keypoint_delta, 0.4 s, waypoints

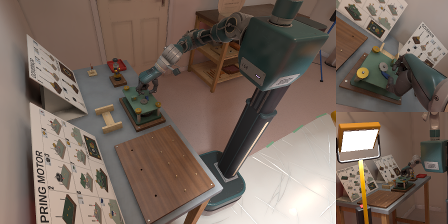R -66 571 706, -11 99 -4, -91 -12 -40, 11, tips 17 29 107, 18 65 108, 6 43 74, -10 40 66, -21 39 59. Base. Camera 671, 5 70 72, 100 -7 0

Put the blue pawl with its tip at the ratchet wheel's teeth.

R501451511523503520477497487t498481508i498518508m500500500r500500500l500500500 B500500500
